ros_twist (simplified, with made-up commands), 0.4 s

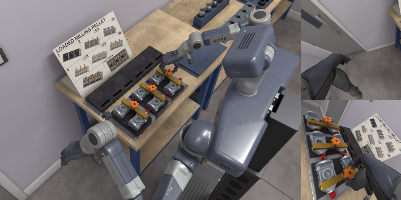R 443 -242 106, 0 -1 -100, 83 56 -1, 29, tips 15 25 124, 24 69 125, 6 68 125, -10 42 56, -22 41 51. L 403 439 271, -13 7 -99, -93 -35 10, 96, tips 15 12 123, 21 -106 124, 4 -106 125, -13 -107 122, -28 -104 102. Base. Camera -4 662 1215, 31 -50 -81, -83 -56 3

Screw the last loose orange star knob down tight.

right_twist: {linear: {x: 0.000, y: 0.002, z: -0.001}, angular: {x: -0.01, y: -0.01, z: -1.24}}
right_gripper: {position: 0.014}
right_thumb: {thumb_x: 0.000, thumb_y: 0.000, thumb_z: 0.000}
right_index: {index_x: 0.000, index_y: 0.000, index_z: 0.000}
right_middle: {middle_x: 0.000, middle_y: 0.000, middle_z: 0.000}
right_ring: {ring_x: 0.000, ring_y: 0.000, ring_z: 0.000}
right_little: {little_x: 0.000, little_y: 0.000, little_z: 0.000}
left_twist: {linear: {x: 0.000, y: 0.000, z: 0.000}, angular: {x: 0.00, y: 0.00, z: 0.00}}
left_gripper: {position: 0.096}
left_thumb: {thumb_x: 0.000, thumb_y: 0.000, thumb_z: 0.000}
left_index: {index_x: 0.000, index_y: 0.000, index_z: 0.000}
left_middle: {middle_x: 0.000, middle_y: 0.000, middle_z: 0.000}
left_ring: {ring_x: 0.000, ring_y: 0.000, ring_z: 0.000}
left_little: {little_x: 0.000, little_y: 0.000, little_z: 0.000}
cmd_vel: {linear: {x: 0.000, y: 0.000}, angular: {z: 0.000}}
